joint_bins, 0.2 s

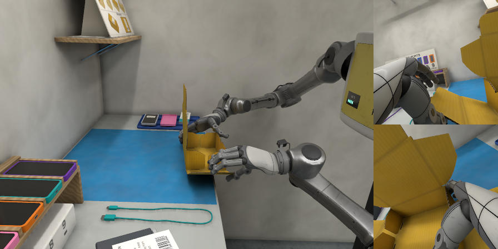R joints 5 57 -25 120 66 -29 69, 558 -230 907, 4 92 -40, 97 -12 -19, 104, tips 6 -39 115, 24 142 112, 7 142 113, -12 143 109. L joints -1 13 -47 120 -61 -57 87, 524 66 940, 75 -22 -63, -66 -35 -66, 68, tips 12 -9 134, 25 -92 136, 6 -92 135, -12 -93 131. Torso joints 745. Base. Camera 633 731 1316, -1 -94 -34, -100 0 3

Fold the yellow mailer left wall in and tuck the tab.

128 128 128 128 128 128 128 255 128 128 128 129 128 129 128 128 128 128 128 128 135 126 123 129 123 122 188 163 128 128 128 128 128 128 128 128 128 128 128 128 128 128 128 128
